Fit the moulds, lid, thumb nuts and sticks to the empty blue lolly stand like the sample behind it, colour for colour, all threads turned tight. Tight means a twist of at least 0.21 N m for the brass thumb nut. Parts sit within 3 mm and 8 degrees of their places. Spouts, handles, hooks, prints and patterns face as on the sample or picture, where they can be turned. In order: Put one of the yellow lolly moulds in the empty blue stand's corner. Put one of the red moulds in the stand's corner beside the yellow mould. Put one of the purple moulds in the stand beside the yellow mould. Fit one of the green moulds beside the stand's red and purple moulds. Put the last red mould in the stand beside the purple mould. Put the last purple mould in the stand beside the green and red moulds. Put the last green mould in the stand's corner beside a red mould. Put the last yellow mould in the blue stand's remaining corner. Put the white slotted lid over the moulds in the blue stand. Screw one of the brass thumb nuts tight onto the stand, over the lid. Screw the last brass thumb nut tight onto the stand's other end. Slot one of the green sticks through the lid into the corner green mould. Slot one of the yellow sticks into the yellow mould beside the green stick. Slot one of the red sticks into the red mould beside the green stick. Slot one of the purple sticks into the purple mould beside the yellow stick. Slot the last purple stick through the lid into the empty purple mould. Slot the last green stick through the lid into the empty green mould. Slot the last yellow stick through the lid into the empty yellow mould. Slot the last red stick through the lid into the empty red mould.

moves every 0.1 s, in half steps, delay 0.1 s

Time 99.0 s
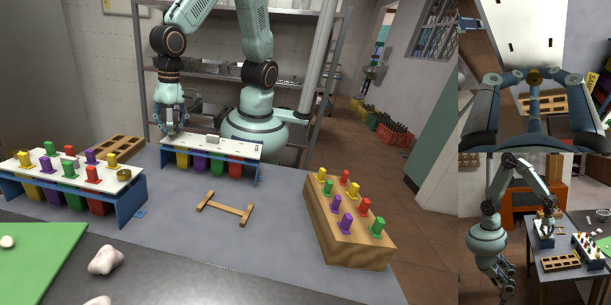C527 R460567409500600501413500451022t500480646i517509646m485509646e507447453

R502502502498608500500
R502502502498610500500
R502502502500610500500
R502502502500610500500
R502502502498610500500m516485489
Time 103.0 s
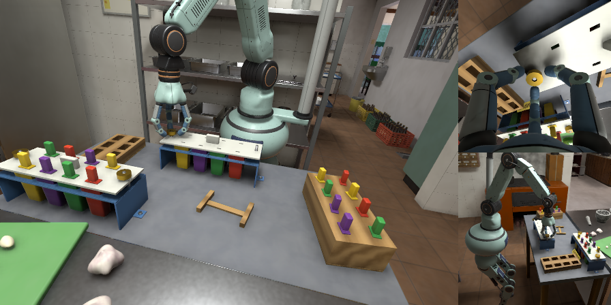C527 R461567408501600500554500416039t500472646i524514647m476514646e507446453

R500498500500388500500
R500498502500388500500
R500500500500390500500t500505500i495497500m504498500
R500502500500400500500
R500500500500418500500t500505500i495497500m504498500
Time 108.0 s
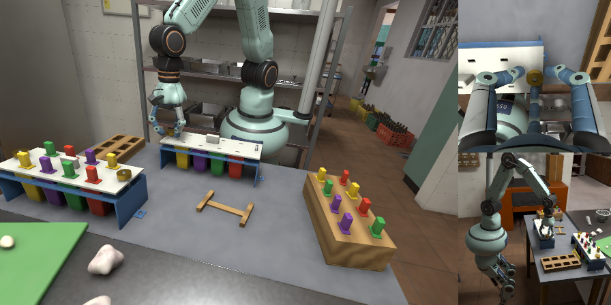C527 R461567408501600500415501553039t500473646i524514647m476514647e507446453

R500500500500390500500
R500500500500388500500
R500500500500386500500
R500500500500388500500
R500500500500390500500
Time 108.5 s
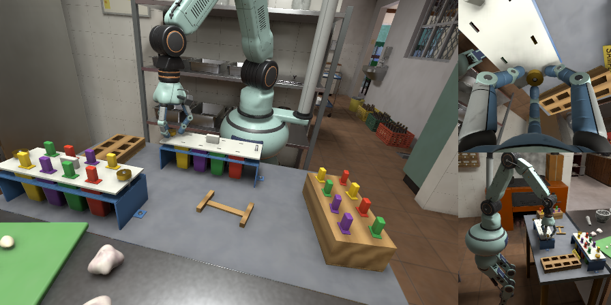C527 R461567409501600500407501463039t500472646i524514647m476513647e507446453

R500500500500388500500
R500500500500388500500
R500500500500388500500
R500500500500388500500
R500500500500386500500
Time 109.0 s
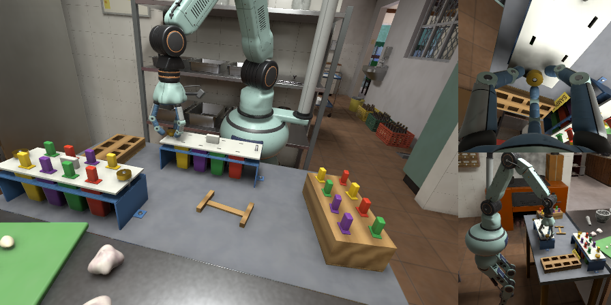C527 R461567409501600500484500401039t500472646i524514647m476513647e507446453

R500500500500390500500
R500500500500388500500
R500500500500388500500
R500500500500388500500
R500500500500388500500
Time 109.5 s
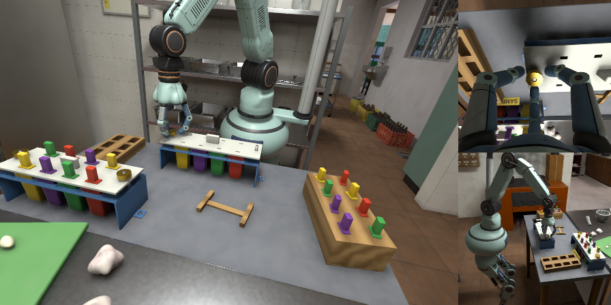C527 R461567409501600501584499446039t500472646i524514647m476513647e507446453

R500500500500390500500t500505501i496498500m505497500
R500500500500400500500t500509501
R500500500498418500500t500504500i496498500m505497499
R500500500498454500500t500505500i496498500m505498500
R500500500500490500500t500500499i496498500
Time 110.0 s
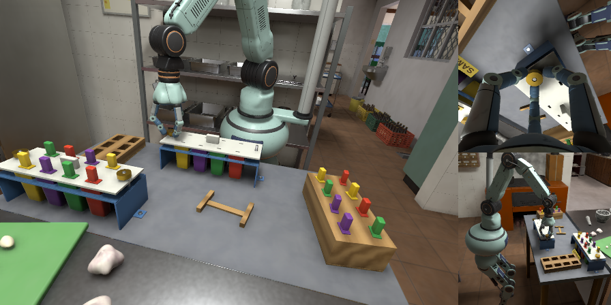C527 R461567408501600500597499525029t500478647i521512647m481511647e507446453

R500500500500530500500t500503499i498499499m503499499
R500500500500564500500t500506497i494497497m507496496
R500500502500590500500t500510496i490495495m511493494
R500500502500606500500t500511496i489494495m511492494
R502498502502612500500t500512495i488493494m512492493
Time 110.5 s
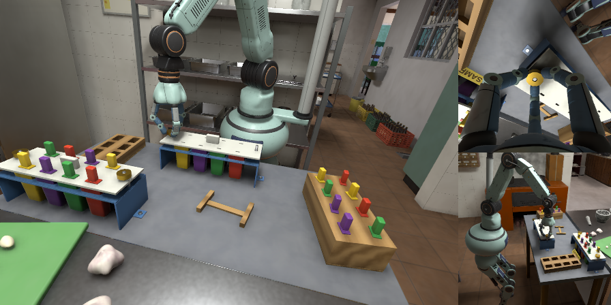C527 R461567408501600500600499490024t500479646i518510646m483510646e507446453

R502498500502614500500t500512494i487492493m514491492
R502498500500612500500t500514493i486492492m516490490
R502498502500610500500m516491491
R502498502500612500500t500514494
R502498500500612500500
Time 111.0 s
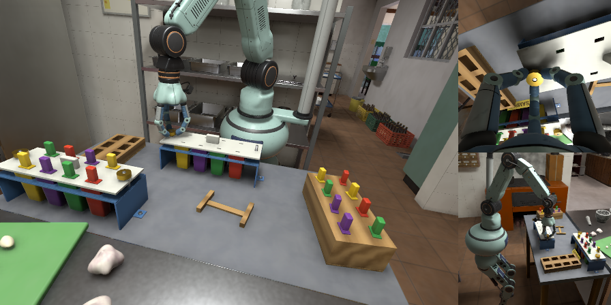C527 R461567409501600501532500405023t500480646i517510645m483509646e507446453

R502498500500612500500
R502498500500612500500
R502498500500612500500
R502498500500614500500
R500498500500612500500
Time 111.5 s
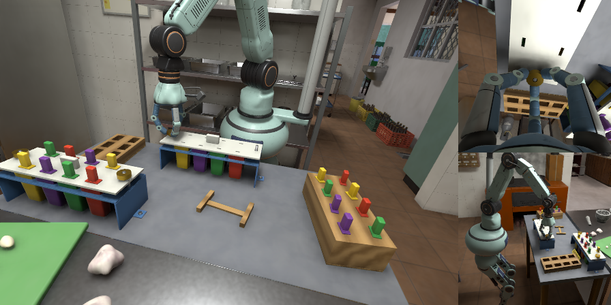C527 R461568409501600501443501418023t500481646i517510645m483510646e507447453

R500498498498612500500
R500498498498612500500
R500498498500614500500
R500498498500614500500
R500498500500612500500
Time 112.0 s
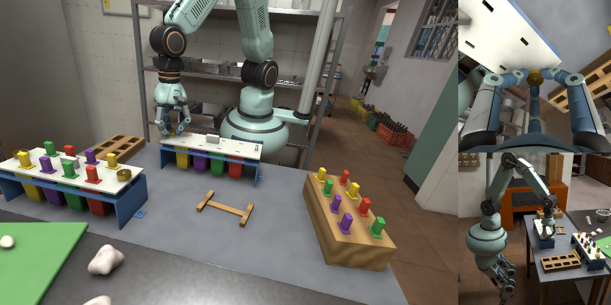C527 R461568409501600501402501518023t500481646i517510645m483510646e507447453

R500498500500612500500
R500498500500612500500
R500498500500610500500
R500498500500612500500
R500498500500612500500
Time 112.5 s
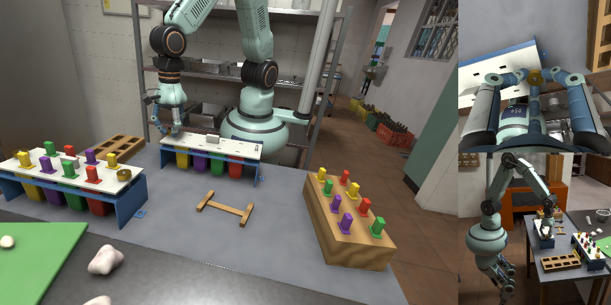C527 R461568408501600500466500594023t500481646i517510645m484510646e507447453

R500498500500610500500t500510496i489493495m512492494
R500498502502598500500t500503498i496497498m504497498
R500498502502582500500t500499500i501501500m499501500
R500498500500548500500t500497500i502502500m497502500
Rt500496500i504503500m496503500
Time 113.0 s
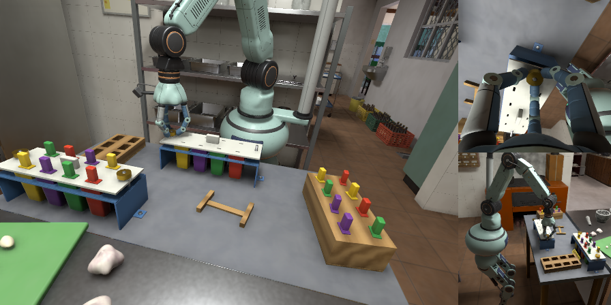C527 R461568408501600500547499588025t500479646i519510646m483510646e507447453

R500500502500502500500t500494500i505504500m494503500
Rt500496500i504502500
R500500500500494500500
R500500500500466500500i500500501
R500500500500434500500i500500501
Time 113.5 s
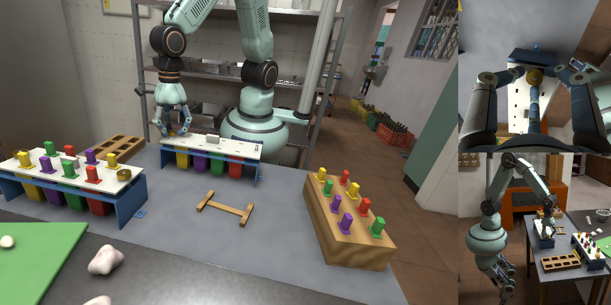C527 R461567409501600500550499587038t500473647i524513646m476514646e507446453

R500500500500410500500
R500500500500396500500
R500500500500390500500
R500500500500390500500
R500500500500388500500
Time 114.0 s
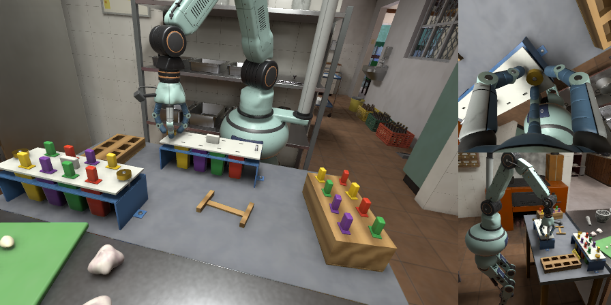C527 R461567409501600501463500593039t500473647i524514647m476514646e507446453

R500500500500388500500
R500500500500386500500
R500500500498388500500
R500500500500388500500
R500500500500388500500
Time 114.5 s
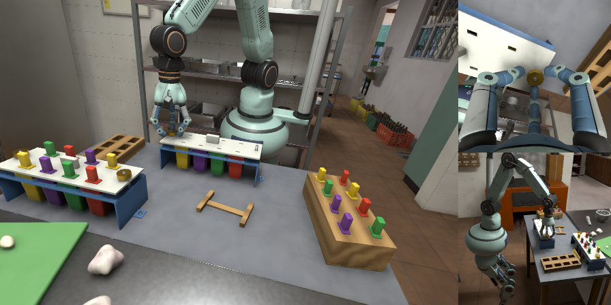C527 R461567408501600500403500525039t500473646i524514647m476514646e507446453

R500500500500388498500
R498500500500388500500
R498500500500388500500
R500500500500388500500
R500500500500390500500
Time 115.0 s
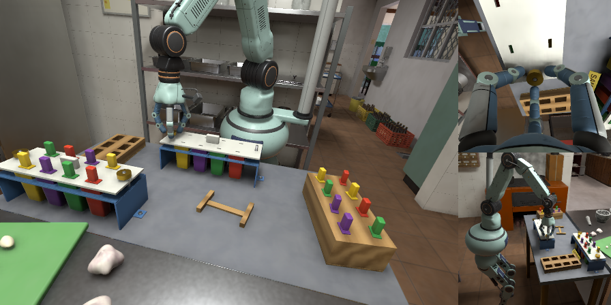C527 R461567409501600500438501422039t500473646i524514647m476514646e507446453

R502500500500390500500
R500500500500388500500
R500500500500386500500
R500500500500388500500
R500500500500388500500
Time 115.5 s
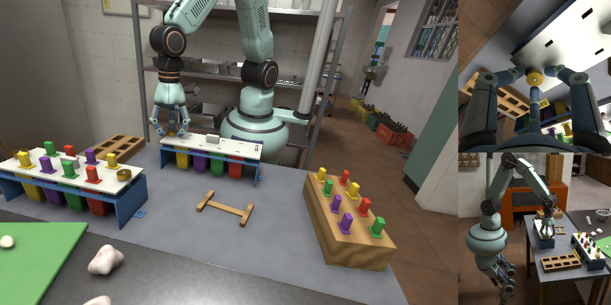C527 R461567409501600500536500407039t500473646i524514647m476514646e507446453

R500500500500390500500
R500500500500388500500
R500500500500390500500
R500500500500390500500t500505500i495497500m504498500
R500500500498400500500
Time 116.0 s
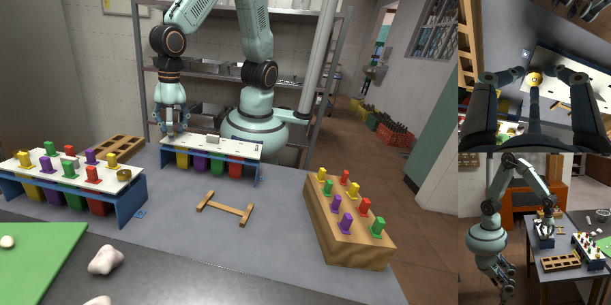C527 R461567409501600501599499483038t500473646i524513647m476514646e507447453

R500500500498418500500t500505500i495497500
R500500500500452500500t500505500i495498499m504498500
R500500500500488500500t500501500i497498500
R502500500500530500500t500499500m504498501
R502500500500566500500t500504498i495497498m503498498
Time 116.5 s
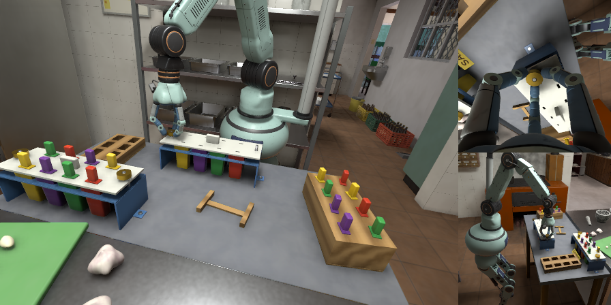C527 R461567409501600500595499531027t500478647i518510647m481511646e507446453

R500500500500590500500t500511496i488494494m509494495
R500500500500606500500t500515494i483492491m513491492
R500500498500612500500t500512495i485494492m511492494
R500500498500612500500t500512495i484493492m513491493
R500500498500614500500t500513494i482492491m514490492
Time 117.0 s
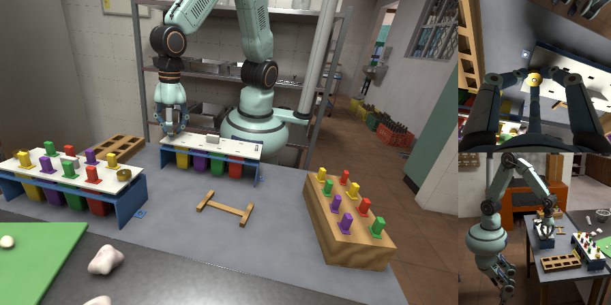C527 R461568409501600500587499452023t500480646i517508646m483511646e507446453

R500500498500610500500
R500500500500612500500
R498500500500612498500i482493491
R498498500500614498500
R498498500500612500500
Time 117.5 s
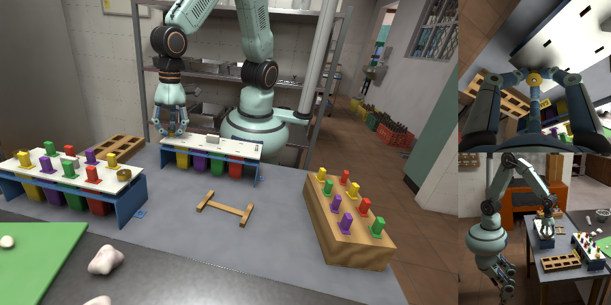C527 R461568409501600500491500400023t500481646i517509646m483511646e507446453

R500500500500612500500
R500500500500614500500
R498500500500612500500
R498498502500610500500
R500498502500612500500
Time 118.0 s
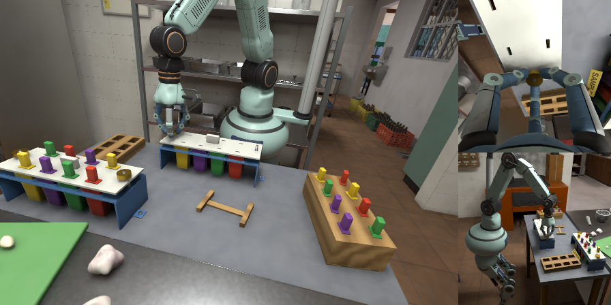C527 R461568408501600500410501457023t500481646i516509646m483511646e507447453

R500500502500614500500
R500500502500612500500i481493490m514489492
R500500502500612500500
R500500502500612498500
R500498502500610498500
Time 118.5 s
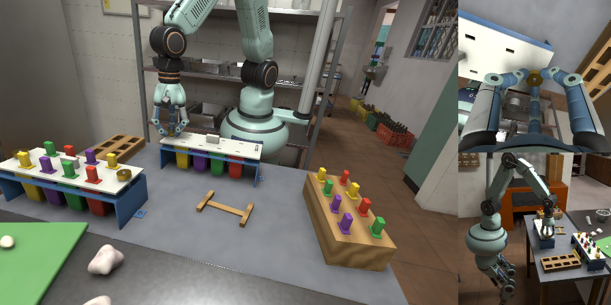C527 R461568408500600500412500548023t500481646i516509646m483511646e507447453

R502498502502612500500
R502500502502612500500
R502500502500610500500
R502498502500610500500t500509496i486495493m511491494
R504498501500600500500t500503499i495498498m504497498
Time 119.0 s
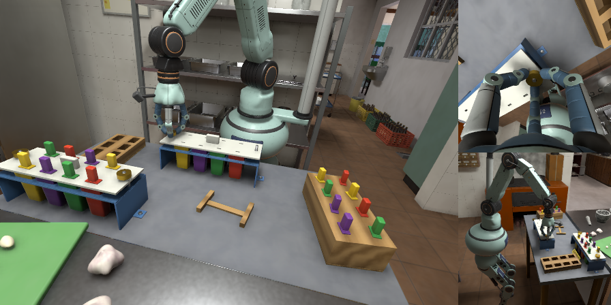C527 R460568408501600500497500600023t500481646i516509646m483510646e507447453

R504500499500582500500t500499500i501501500m499501500
R502500500500548500500t500497500i502502500m497502500
R502500500t500495500i503503500m495502500
Rt500494500i505505500m494503501
R500500500500500500500i506504500m496501501
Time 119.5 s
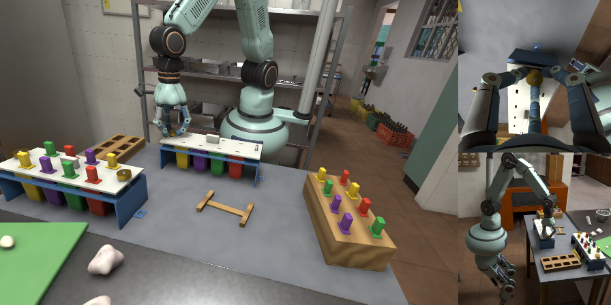C527 R461568408501600500553499585031t500476646i520511647m479513646e507447453

R500500500500496500500i503502500
R500500500500468500500m499500500
R500500500500434500500
R500500500500410500500
R500500500500396500500
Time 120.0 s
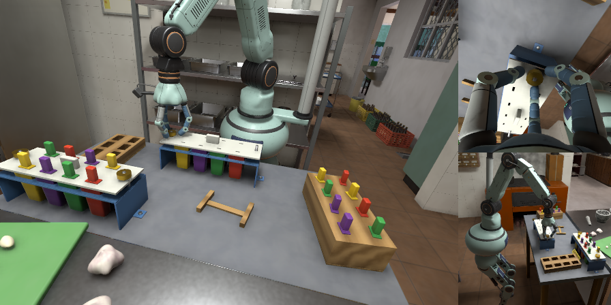C527 R461568408501600500522500597039t500473646i524514647m476514647e507447453

R500500500500390500500
R500500500500390500500
R500500500500390500500
R500500500500388500500
R500500500500388500500
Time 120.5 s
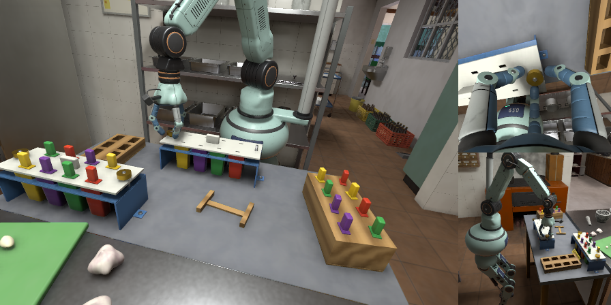C527 R461568408501600501429500570039t500473646i524514647m476514647e507447453

R500500500500386500500
R500500500500388500500
R500500500500390500500
R500500500500388498500
R500500500500390498500
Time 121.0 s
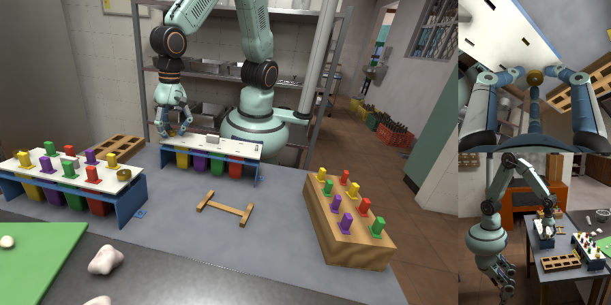C527 R461568408500600501401500483039t500473646i524514647m476514647e507447453

R498500500500390500500
R500500500500386500500
R500500500500388500500
R500500500500388500500
R500500500500388500500
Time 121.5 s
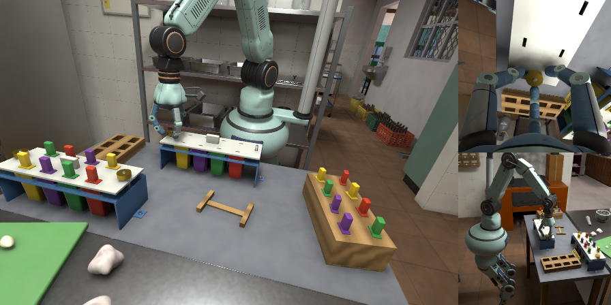C527 R461568408501600501464501407039t500473646i524514647m476514647e507447453

R500500500500388500500
R500500500500388500500
R500500500500392500500t500504500i496497500m504498500
R500500500500402500500
R500500500500418500500t500504500i495497500m504498500
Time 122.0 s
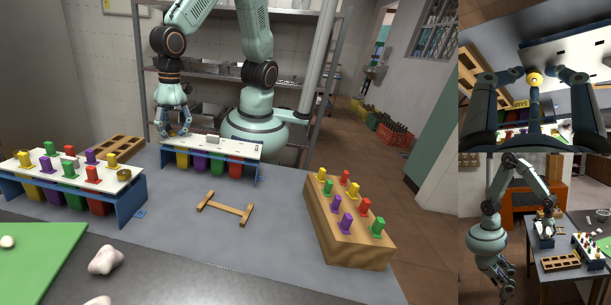C527 R461568409501600501569500428035t500475646i523513647m478513647e507447453

R500500500500452500500t500504500i495498500m504497500
Rt500504500i495498500m504497500
R500500500500498500500t500504500i495497500m504497500
Rt500501500i499499500m501500500
Rt500507497i490494495m509495495
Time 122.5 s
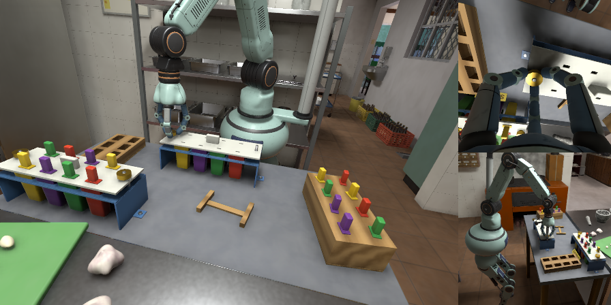C527 R461568409501600501587500451025t500479647i518510647m482510647e507447453

Rt500514493i482490489m518490490
R500500500500506500500t500518491i476486485m523487486
R500498500500532500500
R500498500500564500500i477488486
R500498500500588500500t500511495i483493492m515490492
R500498500500604500500
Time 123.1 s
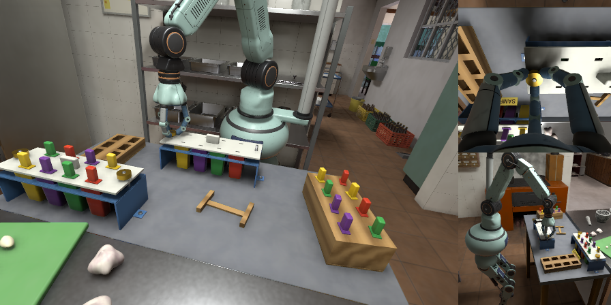C527 R461568409501600501560500420023t500481646i517509646m483510646e507447453

R500498500500610500500t500512495i482492491m516490491
R500498500500612500500t500514493i480490489m519489489
R500500500500612500500t500516492i478489487m521487487
R500500500500612500500t500517492i477489486m522487486
R500498500500612500500
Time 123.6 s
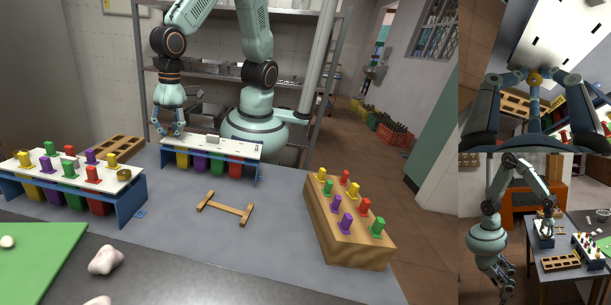C527 R461568408501600500462501408022t500481646i517509646m483510646e507447453

R500498500500610500500
R500498502500612500500
R500498502500612500500
R500498502500612500500
R500498502500612500500
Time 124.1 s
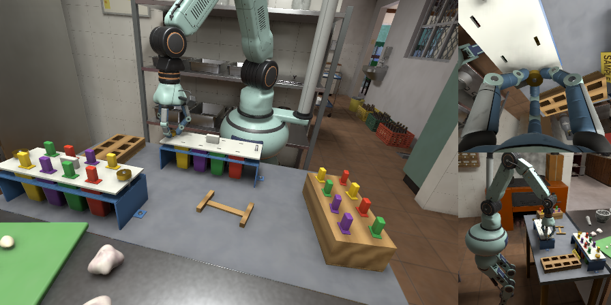C527 R461568408501600500403501475022t500481646i517509646m483510646e507447453

R500498502500612500500
R500498502500608500500
R500498502500590500500
R500498502500572498500t500516492i476490486m521485486
R502498502500562498500
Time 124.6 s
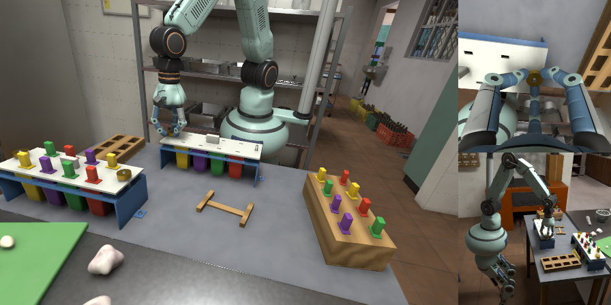C527 R461568408501600500427501568022t500481646i517509646m483510646e507447453

R502498502500560500500
R502498502500558500500
R502498502500558500500
R502498502502560500500
R502498500502560500500
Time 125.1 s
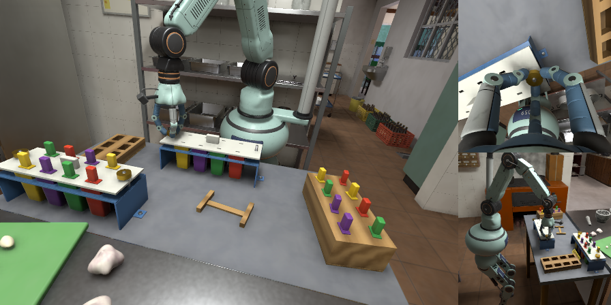C527 R461568409501600500468500595022t500481646i518508646m485511646e507447453

R502498500500562500500i474493486m517482487
R500498500500560500500
R500498500500562500500m514479488
R500498500500562500500
R500498500500562500500i474493486m513478488
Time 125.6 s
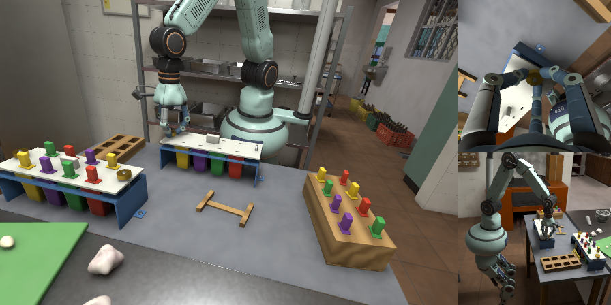C527 R461568409501600500528500596022t500480646i518508646m487514645e507447453

R500498500500558500500i474494486m513477488
R500498500500538500500m512476488
Rm511475488
hold
Rt501518491i474495486m510474487
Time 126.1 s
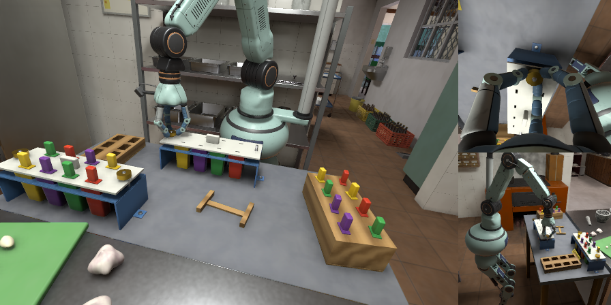C527 R461568409501600500552500585022t500480646i517508646m488513645e507447453

hold
Rt501518491i474496486m510473487
R500498498500500500500t500509496i487496494m509489494
R500498498500494500500t500501500i500499500m501500500
R500498498500486500500t500498500i502500500m498501500
R498500500500476500500t500496500i503501500m496501500
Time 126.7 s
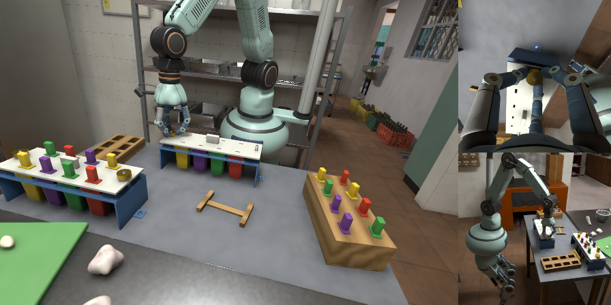C527 R461568408501600500547500588026t500479647i519509647m487515646e507447453

R498500500500460500500t500493500i505503500m492501500
R500500500500440500500t500495500i505504500m490501500
R502500500500420500500m492499500
R500500500500402500500i501502500
R500500500500400500500t500505500i495498500m502496501
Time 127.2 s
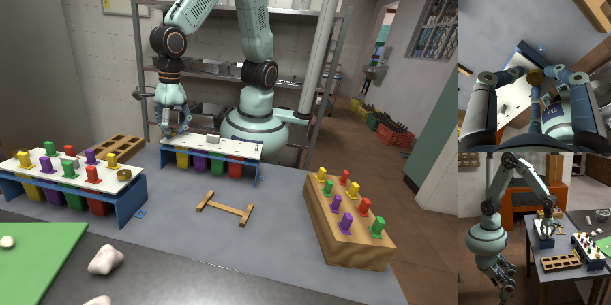C527 R461568408501600500486500599039t500473646i524513647m476515646e507447453

R500500500500408500500i495498500m502497501
R500500500500434500500i495498500m503497500
R500500500500468500500t500505500i495497500m505497500
Ri495497500
Rt500505500i500499499m504498500
